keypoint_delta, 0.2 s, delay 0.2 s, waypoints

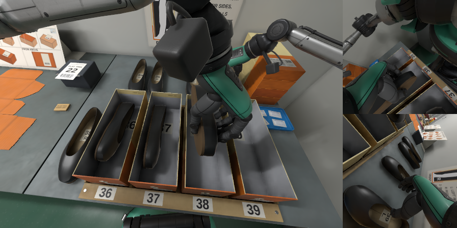R 229 337 455, 15 93 33, -98 11 14, 63, tips 15 8 125, 21 85 126, 4 86 125, -13 86 121, -28 89 109. L 76 226 125, -19 98 -7, -96 -17 23, 29, tips 15 -24 124, 22 -68 125, 4 -69 126, -12 -68 122, -27 -63 109. Base. Head -5 41. Camera 407, 1 80 60, 100 -2 0

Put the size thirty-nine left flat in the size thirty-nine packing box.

R504503499496500501504499500t500499500i500501500m500500500r500500500l500499500 L504525497512502497485498504t500467488i499519494m500511496r500505498l500501500 B500500500
